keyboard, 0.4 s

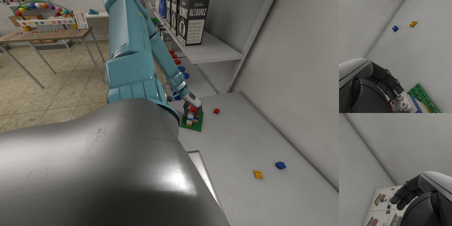R 449 346 -289, 0 100 0, 88 0 48, 51, tips 15 14 124, 21 80 125, 4 79 125. L 121 477 414, 1 100 0, -96 1 29, 28, tips 15 -25 124, 24 -68 125, 7 -68 125. Base. Head 78 49. Camera 583, 0 75 66, 100 0 0

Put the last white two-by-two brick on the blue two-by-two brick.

L> r5 z15 thumb 0 12 -1 index 0 -11 0 middle 0 -11 -1
